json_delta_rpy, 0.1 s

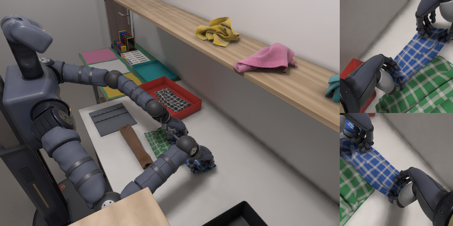R 552 -412 824, -3 0 -100, 97 23 -3, 48, tips 15 15 124, 22 76 125, 4 79 126, -13 78 122, -28 77 110. L 543 -240 823, -3 0 -100, -98 20 3, 48, tips 15 -14 124, 21 -77 125, 4 -77 125, -13 -77 122, -28 -79 110. Base. Camera 154 -889 1588, 37 69 -62, 89 -47 1

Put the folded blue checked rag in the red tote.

{"right": {"grip": 0.52}, "left": {"grip": 0.51}}
